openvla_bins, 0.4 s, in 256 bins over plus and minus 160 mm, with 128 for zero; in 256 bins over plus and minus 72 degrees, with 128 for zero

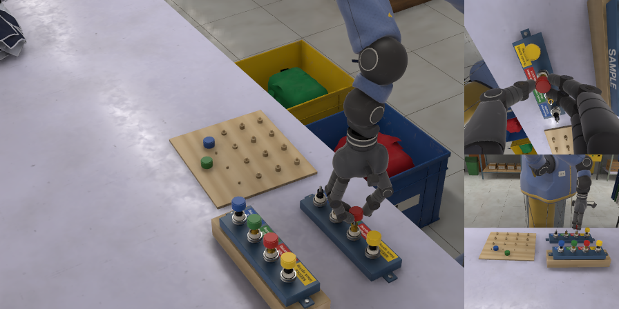R 263 115 1625, 5 78 62, -99 12 -7, 19, tips 0 -22 176, 15 20 178, -15 19 178. Base. Camera 2124, -4 -78 -62

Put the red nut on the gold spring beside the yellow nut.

127 130 132 128 128 128 7 128 128 128 128 128 128 128 128 128 128 128 128
